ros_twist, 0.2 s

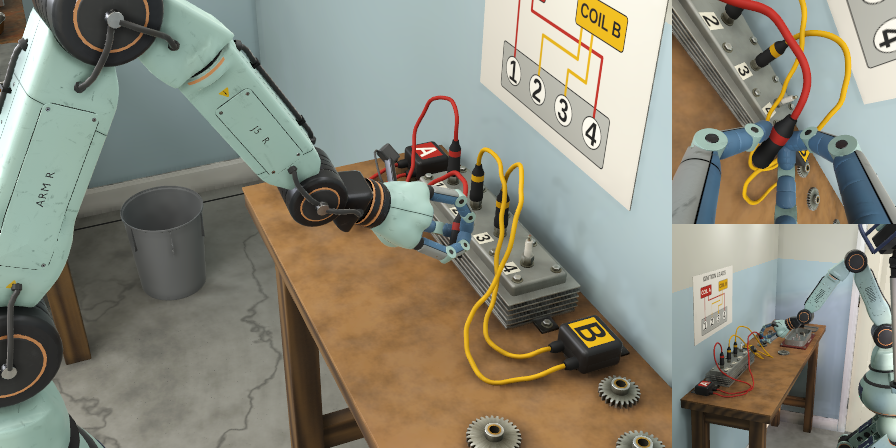R 560 38 155, 85 0 -53, 26 -88 41, 9, tips 0 -21 146, 4 6 141, -6 6 140. Base. Camera 31 -821 859, 31 76 -57, 92 -40 -3

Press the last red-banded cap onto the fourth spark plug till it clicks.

twist: {linear: {x: 0.136, y: 0.014, z: 0.042}, angular: {x: 0.68, y: -0.82, z: -0.51}}
gripper: {position: 0.038}
thumb: {thumb_x: 0.000, thumb_y: 0.000, thumb_z: 0.000}
index: {index_x: 0.000, index_y: 0.000, index_z: 0.000}
middle: {middle_x: -0.006, middle_y: -0.006, middle_z: 0.005}
cmd_vel: {linear: {x: 0.000, y: 0.000}, angular: {z: 0.00}}
